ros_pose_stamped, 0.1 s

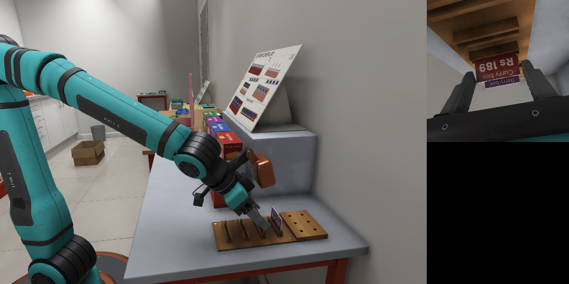R 633 -24 50, 64 14 -76, -22 98 0, 67. Camera 563 -544 399, -8 95 -29, 100 7 -2
pose: {position: {x: 0.6326, y: -0.0243, z: 0.0498}, orientation: {x: -0.102, y: 0.932, z: 0.037, w: 0.347}}
gripper: {position: 0.0666}

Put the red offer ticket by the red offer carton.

pose: {position: {x: 0.6329, y: -0.0242, z: 0.0493}, orientation: {x: -0.103, y: 0.932, z: 0.037, w: 0.346}}
gripper: {position: 0.0551}
